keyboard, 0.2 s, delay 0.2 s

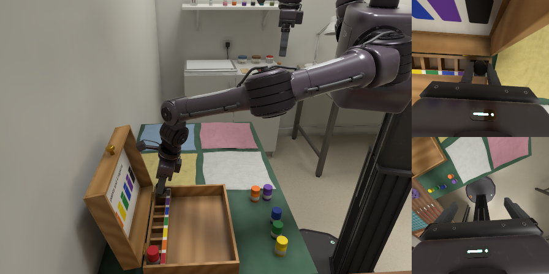R 254 214 955, 0 100 0, 25 0 97, 110. L -145 606 728, -26 96 0, -3 -1 100, 29. Base. Camera 681, 0 50 87, 100 -1 0

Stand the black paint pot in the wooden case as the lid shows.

L> z15
